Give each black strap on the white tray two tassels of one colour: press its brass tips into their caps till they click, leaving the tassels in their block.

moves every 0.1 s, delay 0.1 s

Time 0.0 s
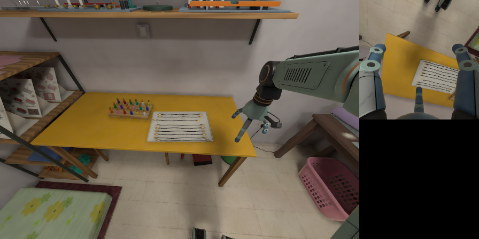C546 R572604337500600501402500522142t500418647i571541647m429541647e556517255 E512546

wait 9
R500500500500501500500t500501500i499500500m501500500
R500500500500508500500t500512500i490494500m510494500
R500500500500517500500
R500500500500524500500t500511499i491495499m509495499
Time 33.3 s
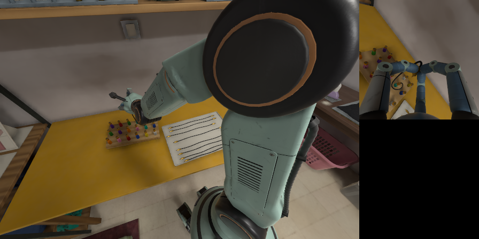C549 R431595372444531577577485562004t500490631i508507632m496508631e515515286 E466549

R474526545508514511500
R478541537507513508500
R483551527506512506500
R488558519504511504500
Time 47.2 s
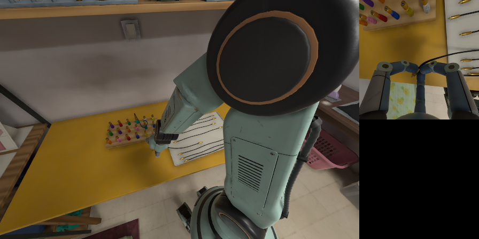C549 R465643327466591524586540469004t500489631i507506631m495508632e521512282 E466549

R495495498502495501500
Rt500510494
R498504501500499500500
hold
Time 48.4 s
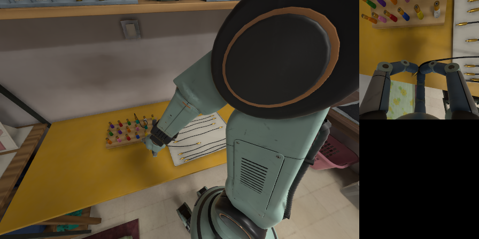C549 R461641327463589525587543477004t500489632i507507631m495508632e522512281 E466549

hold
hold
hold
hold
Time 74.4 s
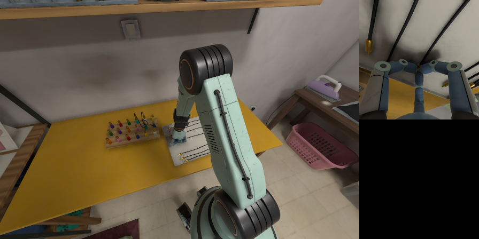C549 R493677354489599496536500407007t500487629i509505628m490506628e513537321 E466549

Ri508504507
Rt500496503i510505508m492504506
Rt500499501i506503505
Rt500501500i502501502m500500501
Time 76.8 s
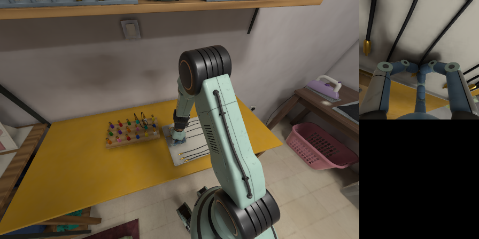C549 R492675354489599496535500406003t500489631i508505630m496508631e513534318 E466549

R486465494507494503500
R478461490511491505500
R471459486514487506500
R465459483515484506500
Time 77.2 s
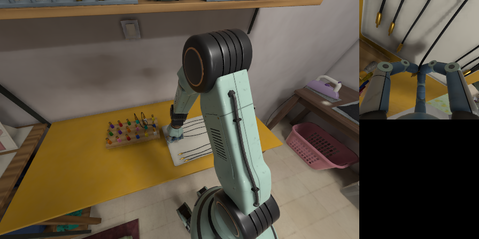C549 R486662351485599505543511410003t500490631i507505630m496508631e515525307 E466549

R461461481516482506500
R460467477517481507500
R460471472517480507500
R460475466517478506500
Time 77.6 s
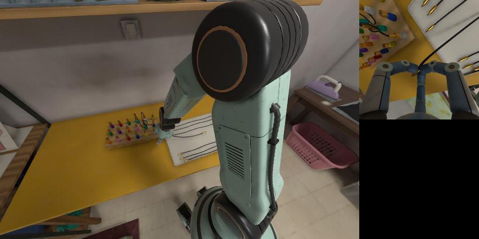C549 R470645343472593524562536430003t500489631i507506630m496508631e518515289 E466549

R458478461517477505500
R457481458517476504500
R457483456518476504500
R455486456518477504500
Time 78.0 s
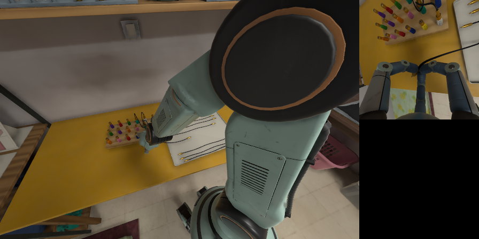C549 R449634326454581536578556472003t500489631i507506630m496508631e520512278 E466549

R452488457519477504500
R456491457519478504500
R462493456518480503500
R469494459517483503500
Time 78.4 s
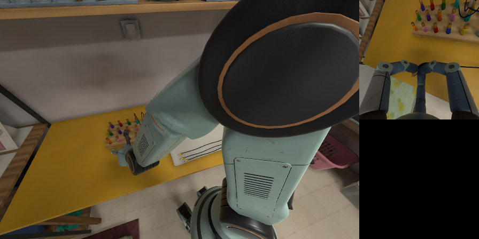C549 R432630309440569540578562511003t500489631i507506630m496508631e515513276 E466549

R475494464516485502500
R480494475514489502500
R485494491514494502500
R495496518517500500500
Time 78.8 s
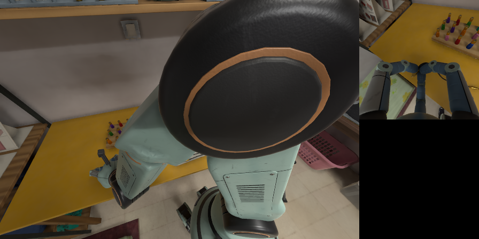C549 R419626294429556543570556544003t500489631i507506630m496508631e505515272 E466549

R505499542520506498500
R513501555523510496500
R518503558524512494500
R520504557523513492500
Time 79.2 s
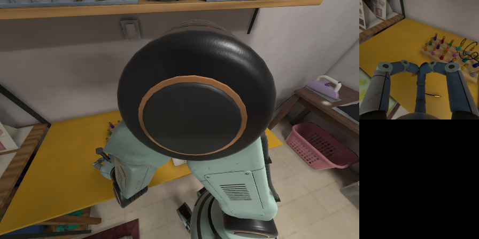C549 R421625309435544561576540552003t500489631i507506630m496508631e499519274 E466549

R521505558522514491500
R521506558520514490500
R521508558519515490500
R521510556516516491500
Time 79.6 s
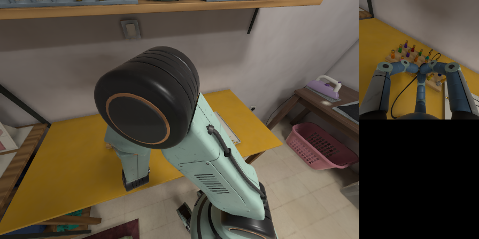C549 R432627338456527586590509543003t500489631i508505630m496508631e486530284 E466549

R519513553513515492500
R517516545510512494500
R513518535507509496500
R509519523504505498500
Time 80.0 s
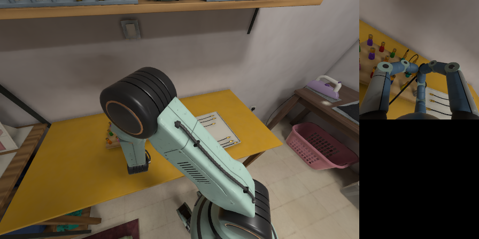C549 R440631357475515596596494526003t500489631i508505630m496508631e480539293 E466549

R505519514
R503511506
hold
hold
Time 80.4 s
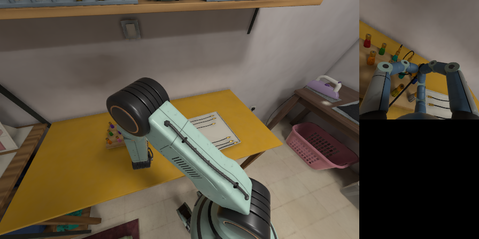C549 R442638365479512597597491522003t500489631i508505630m496508631e476546299 E466549

hold
hold
hold
Ri487491489
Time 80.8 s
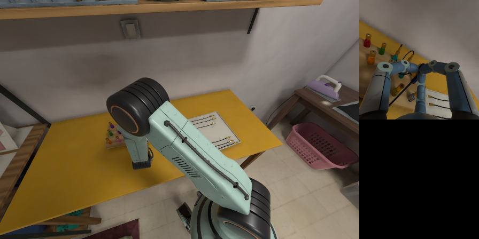C549 R443638365479512597597492522003t500489631i507505630m496508631e476546299 E466549

Rt500509495i491494493m507490492
hold
hold
hold
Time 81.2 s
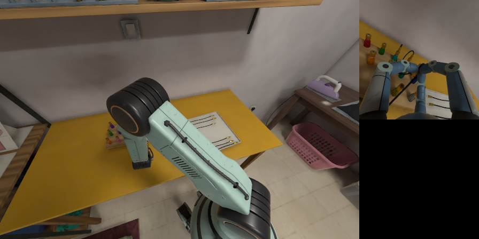C549 R443638365479512597597492522004t500489632i507506631m496508631e476546299 E466549

hold
hold
hold
hold
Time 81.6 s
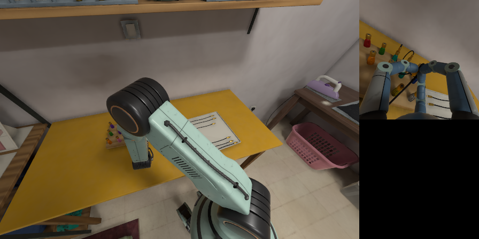C549 R443638364479512597597492522004t500489632i507506631m496508631e476546299 E466549

hold
R499507500498501501500
R499514500496501503500
R499518500497501502500
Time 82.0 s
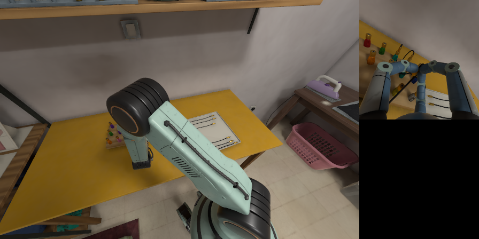C549 R442639365480513597597493521004t500489632i507506631m496508631e475547299 E466549

R500520500
R500516500
R500511500
R500505500
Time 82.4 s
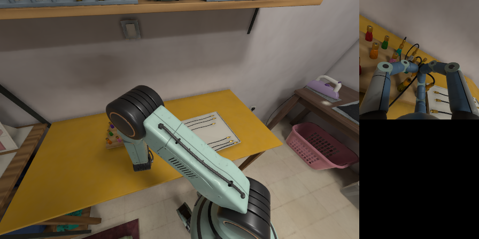C549 R442648365480515597598495521004t500489632i507506631m496508631e472554301 E466549

hold
hold
hold
hold
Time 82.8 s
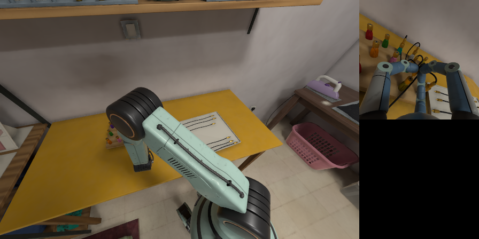C549 R442648365480515597598495521004t500489632i508506631m496508631e472554301 E466549

R501503500499500500500
R501506499499499499500
R501506500
R501505502
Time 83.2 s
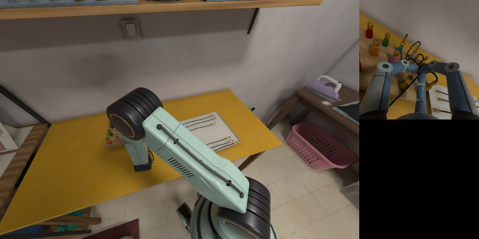C549 R442650364480516597597494522004t500489632i508506631m496508631e471555302 E466549

R500505502499500501500
R500505500
R500504499500501501500t500511493i489492491m509489490
Rt500512492i487492489m510488488
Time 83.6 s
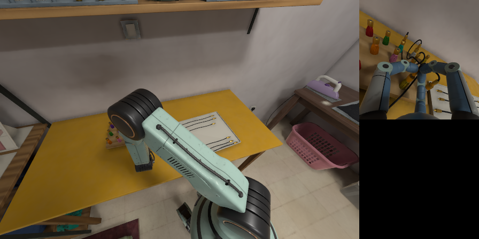C549 R443652365480516597598495521004t500489632i508506631m496508631e471556302 E466549

Rt500513491i486491488m512487487
R500501500
Rt500514491i485490487m513487486
R500504500499500501500t500515490i484490486m514486485
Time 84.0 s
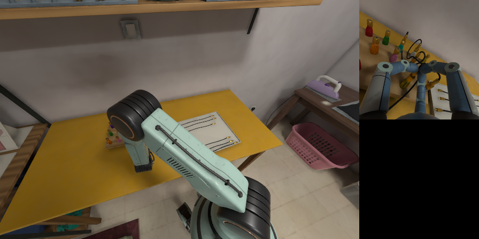C549 R443652365480516597598496521004t500489632i508505631m496508631e470556302 E466549

R500506499498500502500i484490485m514486484
R500507499t500515489
R500507500499500501500
hold
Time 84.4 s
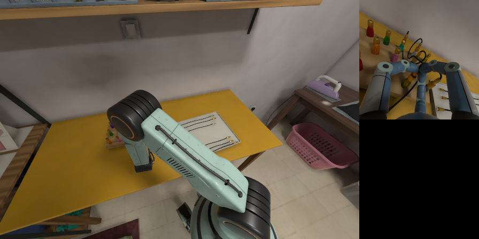C549 R442653365480517596598498521003t500489632i508505631m497508631e470557302 E466549

R500504500
hold
hold
hold
R501501500t500513491i485491487m512489486
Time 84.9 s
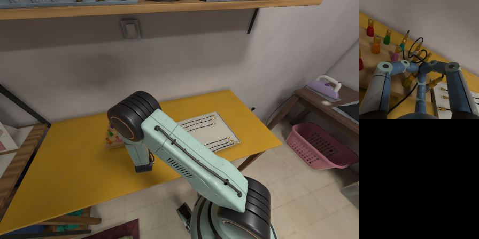C549 R442653365480517596598499521003t500489632i508505631m497508631e470557302 E466549

R501499500t500504496i494496494m502495494
R500498501t500493500i505503500m491502500
Rt500490502i510505502m487505502
Rt500490502i512506503m488504502
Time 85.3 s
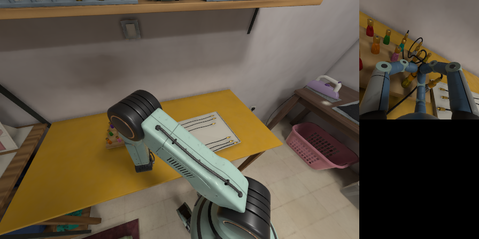C549 R443653365480517596598499521013t500484632i511507631m491509631e471557302 E466549

Rt500494501i508504502m491501502
Rt500498500i503501501
hold
hold
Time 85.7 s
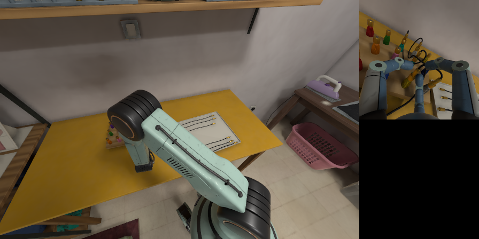C549 R442653365480517596598499521027t500478633i519511633m482511633e471557302 E466549

hold
hold
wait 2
R501487496
R502473492
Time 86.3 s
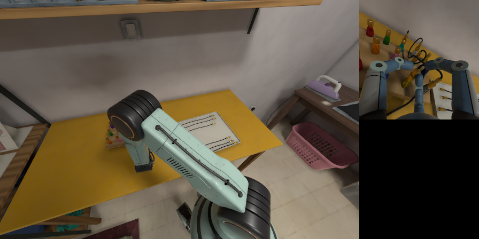C549 R443651364480517596598499521026t500478633i519510633m482510633e472554301 E466549

R502459490
R503451489498497498500
R507453484490488492500
R513461478483478486500
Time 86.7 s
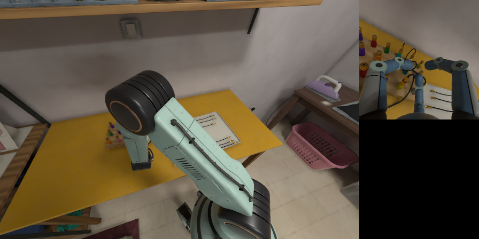C549 R444632358473525593596495529026t500478633i519510633m482510633e487533293 E466549

R516474474482473482500
R516486473484471478500
R514495475487470476500
R513498477490469475500
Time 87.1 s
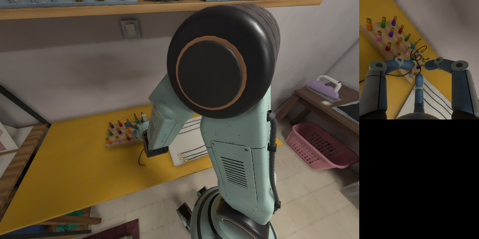C549 R450625346452556567571480567026t500478633i519510633m482510633e516514283 E466549

R514501477492470474500
R515504478493470473500
R512507481494470474500
R509509484495471474500
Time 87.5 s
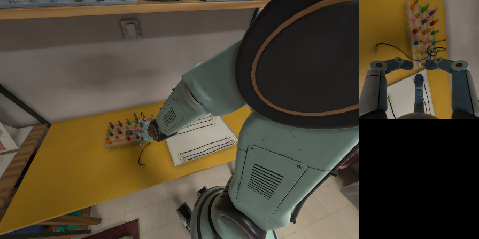C549 R455627336454580539524469592026t500478633i519510633m482510633e527510276 E466549

R507512487495472474500
R505515489495472474500
R504518491495473474500
R503520493495474474500
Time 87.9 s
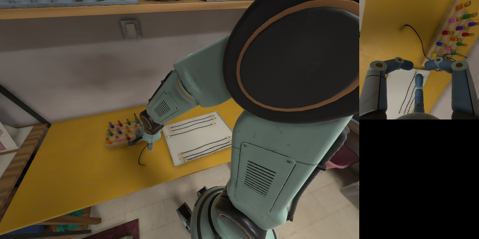C549 R458633330473594520478474594026t500478633i519510633m482510633e524511279 E466549

R502524494494474474500
R501527495494476475500
R500527497496485483500
R500524499498493492500
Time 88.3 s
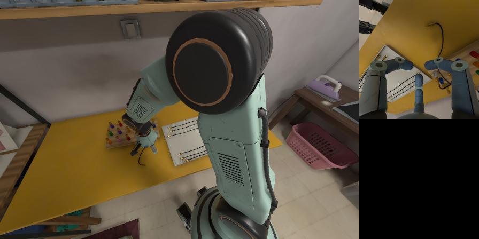C549 R460644327505600508440497580026t500478633i519510633m482510633e510518288 E466549

R501514499500498497500
hold
hold
hold
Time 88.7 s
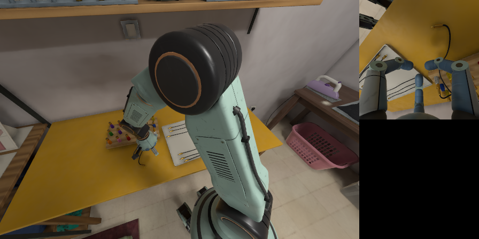C549 R461649327509599507437500578026t500478633i519510633m482510633e503522291 E466549

R489502494500505502500
R478504488500513503500
R473509485500523503500
R473515484500532503500
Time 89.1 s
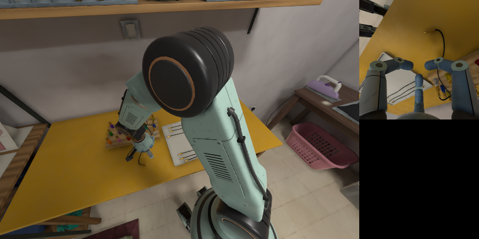C549 R453651323507600506453498588026t500478633i519510633m482510633e499524291 E466549

R476522487499536502500
R481527490499537501500
R487532493499535499500
R491535495499530497500
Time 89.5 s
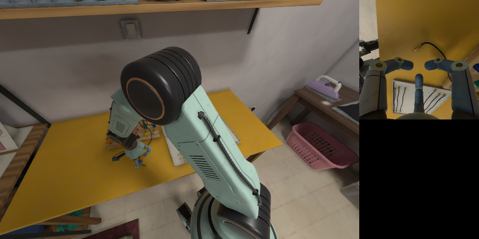C549 R445660318508600501500499600026t500478633i519510633m482510633e491530293 E466549

R494532497499518498500
R498526498500507500500
R500514499
hold
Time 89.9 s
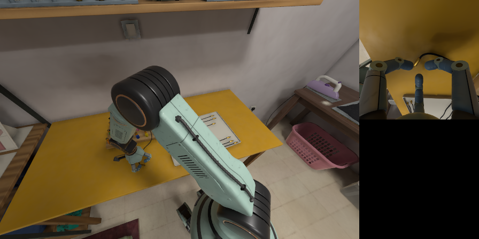C549 R443673317511599498523500597026t500478633i519510633m482510633e481540298 E466549

R500500500
hold
R500501500t500505500i496498500m504498500
R500505500499500500500t500505498i494497497m505497497
R500509500t500504500i496498500m503498500
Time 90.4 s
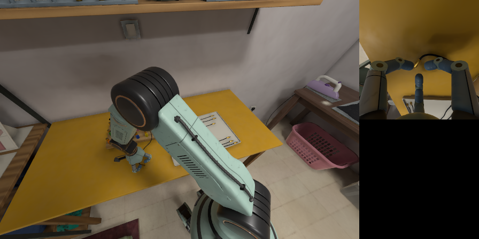C549 R443674317510599498523500597023t500481633i517509633m483510633e481540298 E466549

R500511500t500505497i494497496m506496496
R500510500500499499500t500499500i501500501m499500501
R500507500t500500501i501501501m499501501
R500505500500500500500
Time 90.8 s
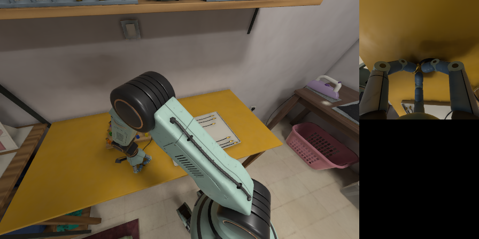C549 R443678317511599497522500597016t500484632i513508632m486507632e479543299 E466549

Rt500500501
hold
hold
Rt500505500i497498501m504498500
hold
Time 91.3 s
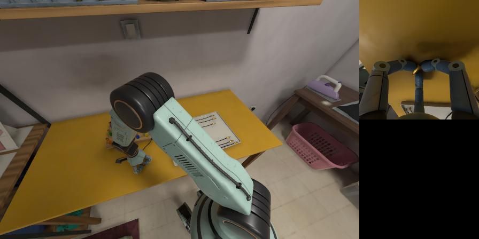C549 R443679317511599497522500597016t500484633i514508632m486508632e479544299 E466549

Rt500505500i496498501m504497500
Rt500500499i496498500m504497500
R501503499t500503498i497498498m503497498
Rt500505497i495497496m505496496
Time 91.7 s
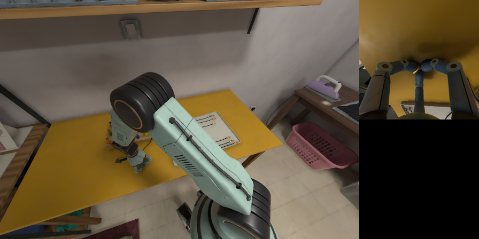C549 R443679317511599497523500597011t500487634i511507633m489507634e479543299 E466549

R501502499
hold
Rm504496496
Rt500505497i495496497
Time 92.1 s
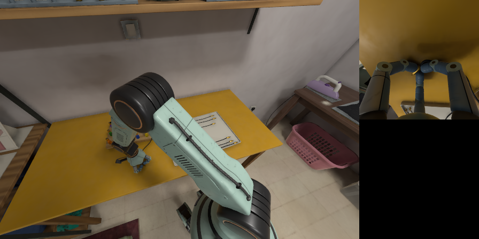C549 R443679317511599497522500597008t500488633i510507632m491507633e479544299 E466549

Ri495496496m505495495
Rt500506496i494495496m505495495
Rt500507496i494495495m506494495
R500498500500500500500
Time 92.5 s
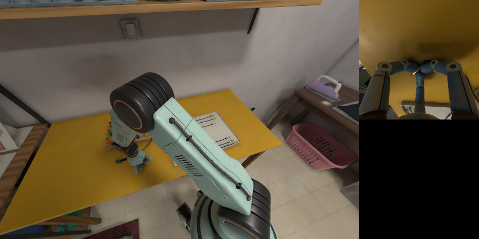C549 R443679317511599497522500597007t500488632i509507632m492508632e479544299 E466549

R500488500t500507496i492494494m506493494
R501476500499500500500t500508496m506493494
R501461500499499503500t500509495i491493493m507492493
R501450500498499506500i491493493
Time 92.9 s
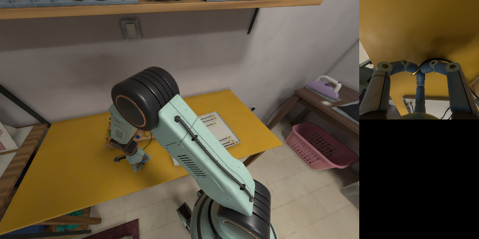C549 R443669317509600497522501598006t500489632i509507631m494508631e485537297 E466549

R501442500496498509500t500509494i490492492m508491492
R501439501495497511500t500510494i489492491m509491491
R501438501494497513500m509490491
R501438502493496515500t500511493i488491490m509490490
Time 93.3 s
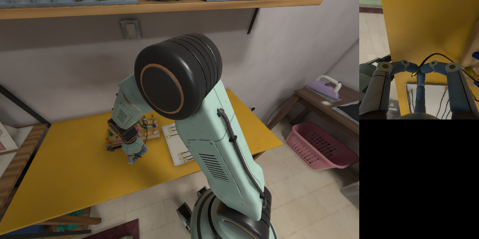C549 R443646317495600492518509598005t500489632i508507631m494508631e498525292 E466549

R502439507492495517500i487491489m510490489
R502440514493496519500t500512493i487490489m511489489
R502446525495497521500t500512492i486490488m511489488
R503452536496498523500t500513491i486490487m512488487
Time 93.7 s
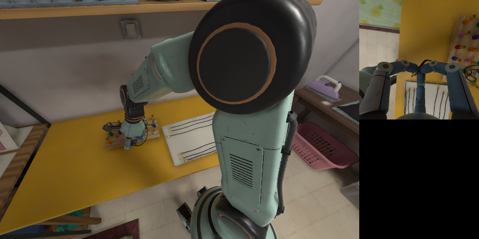C549 R443616323465592481506522597005t500489632i508507632m495508632e519513284 E466549

R504461547498499524500i485489486m513488486
R505470555499500526500
R505480559502500526500
R505487562504500527500
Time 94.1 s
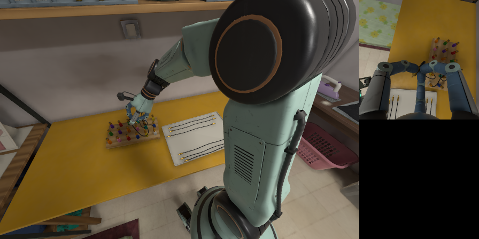C549 R444601345434573480496523597004t500490631i508507632m496508631e523515290 E466549

R504493562507501527500
R505499563509503527500
R505507563511504526500
R505516562512505524500
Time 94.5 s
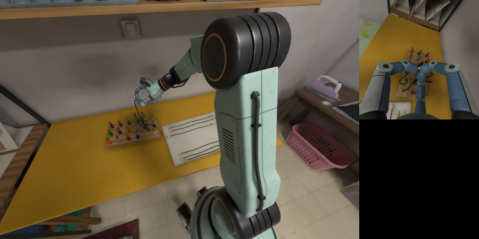C549 R446599372411544489492507599004t500490631i508507632m496508631e522524309 E466549

R504529557512507521500
R504541550511508519500
R503551538508508516500
R502558528506508512500
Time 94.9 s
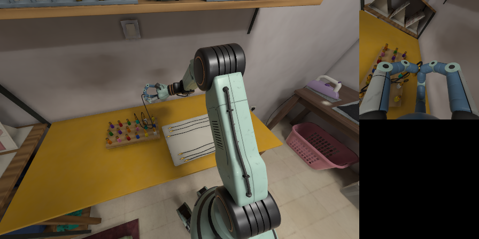C549 R447613393402518503501490600004t500490631i508507632m496508631e521542329 E466549

R501558517503507508500
R501555509501506506500
R500544504500504503500
R500532501t500510495i489492491m507490492
